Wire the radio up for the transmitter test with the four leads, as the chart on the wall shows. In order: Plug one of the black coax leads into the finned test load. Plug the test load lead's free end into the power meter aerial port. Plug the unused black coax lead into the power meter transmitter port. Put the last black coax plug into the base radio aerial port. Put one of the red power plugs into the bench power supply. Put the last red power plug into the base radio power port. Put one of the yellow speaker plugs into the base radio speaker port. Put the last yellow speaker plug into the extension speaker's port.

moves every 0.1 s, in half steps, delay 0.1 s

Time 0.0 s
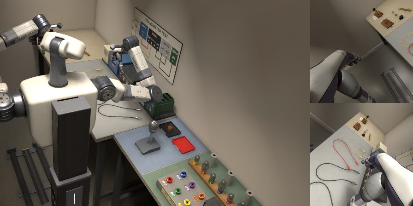C536 R483738669500600500449500586096t515488623i521606624m504606625r487607622l472604602e538745606 L372723657500600500551500414096t515512623i521394624m504394625r487393622l472396602e332694574

hold
Lm500502500
Li498500500m500519499r500511501l500502501
Li496500500m500544485r500542494l502524507
Li495500500m502554462r502563467l506554496
Lm502539457r503549448l507560467
Li498500500m502516471l505536455
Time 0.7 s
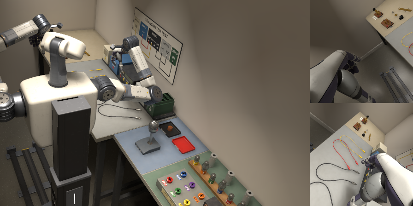C536 R483738669500600500449500586096t515488623i521606624m504606625r487607622l472604602e538745606 L372723657500600500551500414075t515512623i516395624m505449597r489452600l476440604e332694574

Ll501509467
Lm500501494l500499485
Lt500499500i500501500m500500495r500499495
Lt500488501i500511501l500499497
Lt500485501i500513501
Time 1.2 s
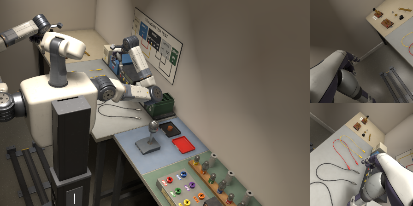C536 R483738669500600500449500586096t515488623i521606624m504606625r487607622l472604602e538745606 L372723657500600500551500414069t515511623i515396624m506457575r490460568l479461560e332694574

Lt500487498i500515494
Lt500489492i500514486
Lt501488484i501512484
Lt501490486i501510490
Lt500489490i501510496
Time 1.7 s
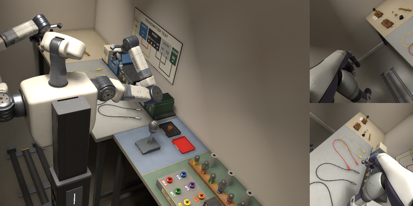C536 R483738669500600500449500586096t515488623i521606624m504606625r487607622l472604602e538745606 L372723657500600500551500414033t516487612i516422610m506457574r490460566l478461559e332694574

Lt501489496i501509499
Lt501494499
Lt500498500
hold
hold
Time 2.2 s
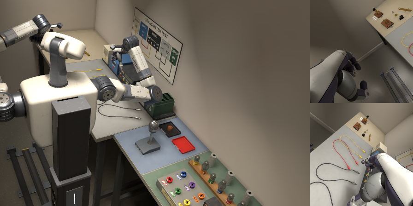C536 R483738669500600500449500586096t515488623i521606624m504606625r487607622l472604602e538745606 L372723657500600500551500414017t517477607i517432608m506457574r490460566l478461559e332694574

Lt500499499i500503499
Lt501491497i502510496m500500498r500500498l501500498
Lt500497499i500503499m500499500r500500499l501500500
Lt501491498i501506498m500500498r500499498l500500498
Lt500502502i499494503m500500502r500500501l500500501
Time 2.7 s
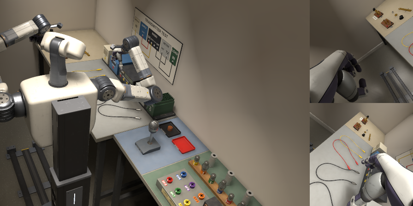C536 R483738669500600500449500586096t515488623i521606624m504606625r487607622l472604602e538745606 L372723657500600500551500414008t517470605i518438606m506456573r490460565l479461558e332694574

Li499494502
Lm500500502
hold
Lt500501500
R500498500 L500498500
R500492500e500492500 L500490500e500492500
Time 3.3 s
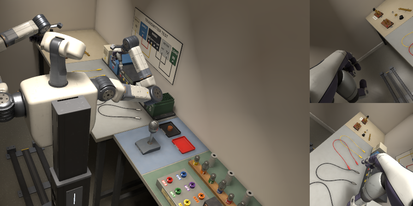C536 R483738669500600500449500586096t515488623i521606624m504606625r487607622l472604602e538745606 L372723657500600500551500414014t517473606i517432608m506457575r490460566l479461559e332694574

R500478500e500478500 L500478500e500478500
R500462500e500464500 L500464500e500464500
R500450500e500452502 L500452500e502454500
R500446500e502446504 L500444500e502450500
R500452500e502452502 L500450500e502454500
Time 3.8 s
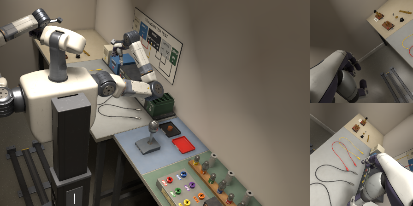C536 R483728669500600500449500586096t515488623i521606624m504606625r487607622l472604602e538735607 L372712657500600500551500414014t517473606i517432608m506457575r490460566l479461559e332685574

R500460500e500460500 L500458500e500458500
R500462500e500462498 L500462500e500460500
R500462500e500462498 L500462500e498460500
R500456500e500458500 L500458500e500458500
R500458500e500458500 L500458500e500458500
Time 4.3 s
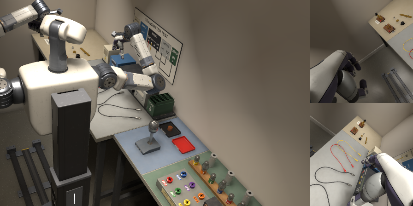C536 R483717669500600500449500586096t515488623i521606624m504606625r487607622l472604602e538724607 L372701657500600500551500414014t517473606i517432608m506457575r490460566l479461559e332674574

R500460500e500460500 L500460500e500458500
R500464500e500462498 L500464500e498460500
R500472500e497472494 L500472500e496468500
Le498482500
hold
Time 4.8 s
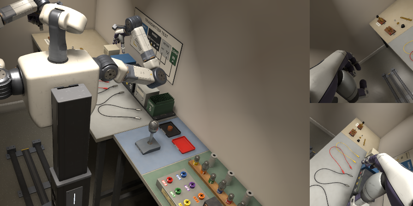C536 R483709669500600500449500586096t515488623i521606624m504606625r487607622l472604602e538716606 L372693657500600500551500414014t517473606i517432608m506457575r490460566l479461559e332665574

hold
hold
hold
hold
B500500499
B500500496
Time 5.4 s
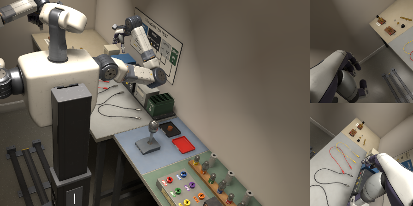C536 R483709669500600500449500586096t515488623i521606624m504606625r487607622l472604602e538716606 L372693657500600500551500414014t517473606i517432608m506457575r490460566l479461559e332665574

B501500492
B502500488
B502500483
B502500478
B503500474
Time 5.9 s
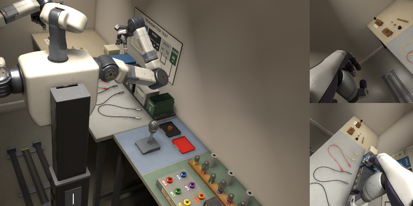C536 R489709667500600500453500588096t515488623i521606624m504606625r487607622l472604602e542716601 L378693661500600500547500412014t517473606i517432608m506457575r490460566l479461559e335665580

B504500470
B505501466
B506501462
B507500457
B508501454
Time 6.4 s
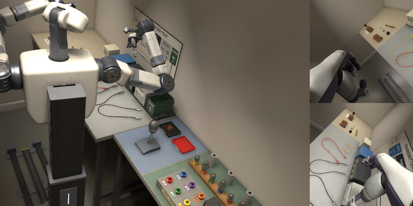C536 R506709661500600500464500593096t515488623i521606624m504606625r487607622l472604602e551716588 L395693669500600500536500407014t517473606i517432608m506457575r490460566l479461559e343665595

B509502450
B510503446
B511504443
B513504440
B514505437
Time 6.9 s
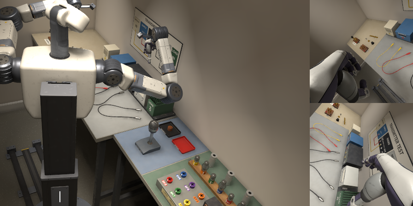C536 R530709648500600500484500599096t515488623i521606624m504606625r487607622l472604602e559716567 L423693678500600500516500401014t517473606i517432608m506457575r490460566l479461559e357665617

B515506434
B516507431
B517510427
B518512426
B519513424
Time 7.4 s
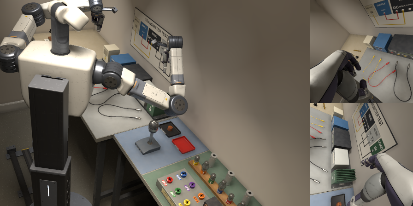C536 R555709626500600500511500599096t515488623i521606624m504606625r487607622l472604602e560716539 L459693683500600500489500401014t517473606i517432608m506457575r490460566l479461559e379665642

B519515423
B519517420
B519519418
B518521417
B518523415
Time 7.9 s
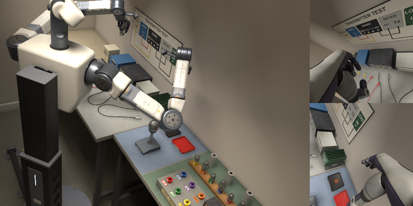C536 R569709594500600500540500592096t515488623i521606624m504606625r487607622l472604602e548716510 L495693678500600500460500408014t517473606i517432608m506457575r490460566l479461559e406665662

B517525415
B515527414
B513528414
B512529413
B510529415
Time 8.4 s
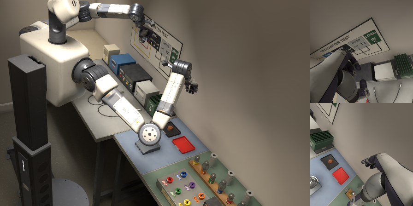C536 R568709557500600500567500574096t515488623i521606624m504606625r487607622l472604602e520716483 L525693660500600500433500426014t517473606i517432608m506457575r490460566l479461559e436665674

B507529414
B506529415
B504529416
B501529416
B500527417
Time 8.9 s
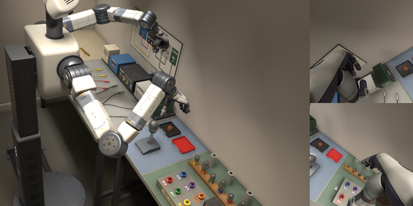C536 R550709520500600500588500548096t515488623i521606624m504606625r487607622l472604602e481716465 L542693631500600500412500452014t517473606i517432608m506457575r490460566l479461559e462665672

B498526419
B496525420
B496523423
B495521425
B493519427
